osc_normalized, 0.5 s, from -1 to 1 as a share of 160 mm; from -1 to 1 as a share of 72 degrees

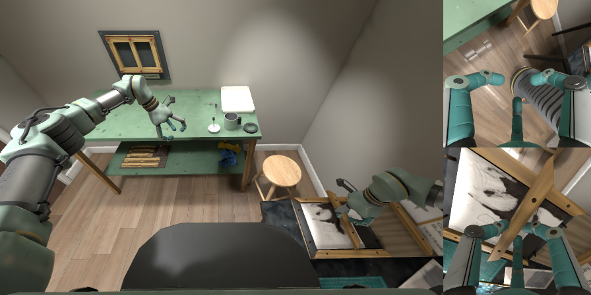R 318 -486 825, 0 -1 -100, 1 -100 1, 24, tips 0 -24 147, 14 10 145, -16 11 145. L 630 195 975, -1 -42 -91, -1 -91 42, 46, tips 0 31 133, 27 -16 133, -27 -15 133. Base. Head 0 47. Camera 105 -2 1449, 68 0 -74, -1 -100 0

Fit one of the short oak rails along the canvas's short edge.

[0.038, 0.621, -0.053, 0.004, -0.001, 0.001, 0.87, 0.000, 0.000, 0.000, 0.000, 0.000, 0.000, 0.000, 0.000, 0.000, 0.000, 0.000, 0.000, 0.000, 0.000, 0.000, 0.35, 0.000, 0.000, 0.000, 0.000, 0.000, 0.000, 0.000, 0.000, 0.000, 0.000, 0.000, 0.000, 0.000, 0.000]
